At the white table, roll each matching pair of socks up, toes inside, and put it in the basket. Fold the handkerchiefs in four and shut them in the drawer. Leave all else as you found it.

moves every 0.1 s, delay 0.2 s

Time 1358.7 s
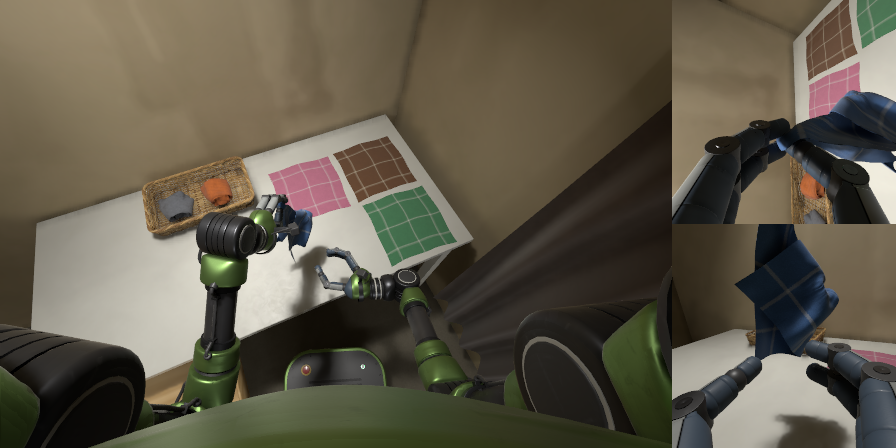C562 R494698328419498558558500581039t500471645i512528647m488527646e558651238 L468650348518544588509588454000t500504646i512496647m488496647e444651232 E497562

R490487489501503501500
R494492493
R496496496
R499498498
hold
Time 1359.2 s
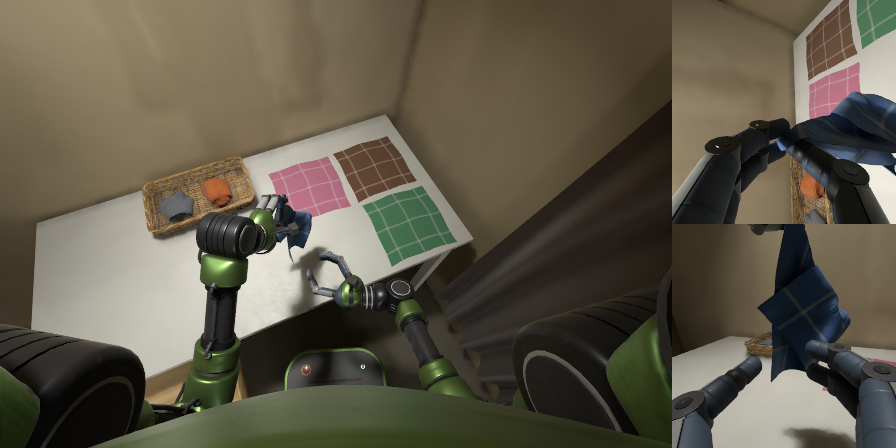C562 R489691323422496563563500578039t500471645i512528647m488527646e563650229 L468650348518544588509588454000t500504646i512496647m488496647e444651232 E497562

hold
hold
hold
hold
hold
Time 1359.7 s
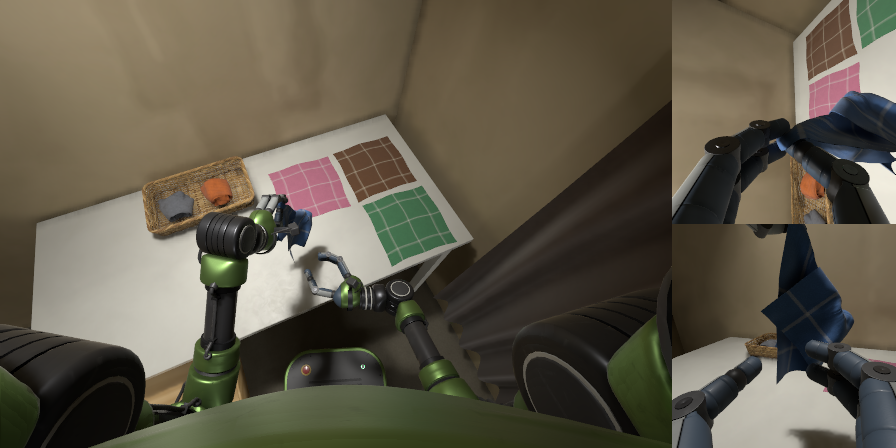C562 R489690322422496563563500578039t500471645i512528647m488527646e563650229 L468650348518544588509588454000t500504646i512496647m488496647e444651232 E497562

hold
hold
R499500499500501500500
R498501499
R496504499500503500500
R494507499500504499500
